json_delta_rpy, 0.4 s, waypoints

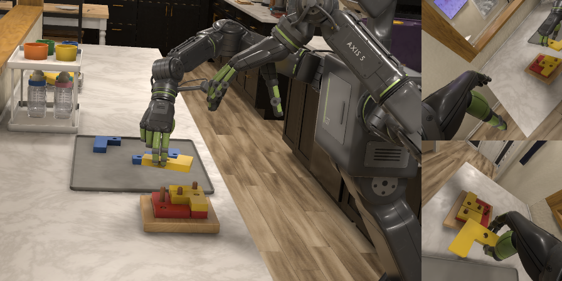R 508 -51 1034, 1 0 -100, 24 97 0, 33, tips 15 24 124, 24 71 126, 6 71 125, -10 42 56, -22 42 51. L 402 347 1265, 0 -1 -100, -96 29 0, 96, tips 15 12 123, 21 -106 124, 4 -106 125, -13 -107 122, -28 -104 102. Base. Camera 687 1575 1555, -17 -95 -28, -98 15 9

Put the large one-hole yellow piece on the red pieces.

{"right": {"position": {"x": 0.5, "y": 35.4, "z": 0.0}, "rotation": {"roll": 0.1, "pitch": 0.1, "yaw": -27.3}, "grip": 0.20, "thumb": {"thumb_x": 1.4, "thumb_y": 19.1, "thumb_z": -5.0}, "index": {"index_x": -1.1, "index_y": -11.1, "index_z": -2.4}, "middle": {"middle_x": -0.4, "middle_y": -10.1, "middle_z": -3.0}, "ring": {"ring_x": -0.1, "ring_y": -0.6, "ring_z": 0.7}, "little": {"little_x": 0.4, "little_y": 0.0, "little_z": -0.1}}, "left": {"position": {"x": 0.2, "y": 0.9, "z": -0.7}, "rotation": {"roll": 0.1, "pitch": 0.3, "yaw": 0.2}}, "base": {"forward": -0.5, "left": -0.4, "turn_left": 0.0}}
